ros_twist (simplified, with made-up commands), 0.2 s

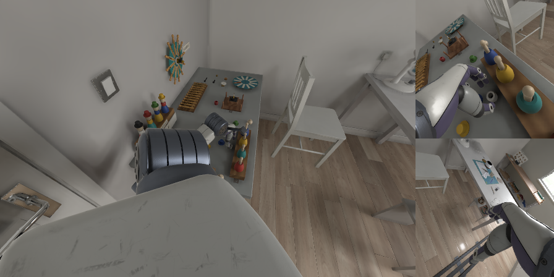R 621 66 1240, 0 0 -100, 100 0 0, 96, tips 15 -12 123, 21 106 124, 4 106 125, -13 107 122, -28 104 102. L 358 526 831, 11 -11 -99, -67 -74 0, 44, tips 15 -17 124, 24 -77 125, 6 -76 125, -10 -40 66, -21 -39 59. Base. Head 71 48. Camera 76 74 1435, 22 63 -75, 94 -33 0

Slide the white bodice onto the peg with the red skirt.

right_twist: {linear: {x: 0.000, y: 0.000, z: 0.000}, angular: {x: 0.00, y: 0.00, z: 0.00}}
right_gripper: {position: 0.096}
right_thumb: {thumb_x: 0.000, thumb_y: 0.000, thumb_z: 0.000}
right_index: {index_x: 0.000, index_y: 0.000, index_z: 0.000}
right_middle: {middle_x: 0.000, middle_y: 0.000, middle_z: 0.000}
right_ring: {ring_x: 0.000, ring_y: 0.000, ring_z: 0.000}
right_little: {little_x: 0.000, little_y: 0.000, little_z: 0.000}
left_twist: {linear: {x: 0.000, y: 0.000, z: -0.040}, angular: {x: 0.00, y: 0.00, z: 0.00}}
left_gripper: {position: 0.038}
left_thumb: {thumb_x: 0.000, thumb_y: -0.026, thumb_z: 0.000}
left_index: {index_x: 0.000, index_y: 0.026, index_z: 0.000}
left_middle: {middle_x: 0.000, middle_y: 0.025, middle_z: 0.000}
left_ring: {ring_x: 0.000, ring_y: 0.000, ring_z: 0.000}
left_little: {little_x: 0.000, little_y: 0.000, little_z: 0.000}
cmd_vel: {linear: {x: 0.000, y: 0.000}, angular: {z: 0.00}}
head: {pan: 0.00, tilt: 0.00}
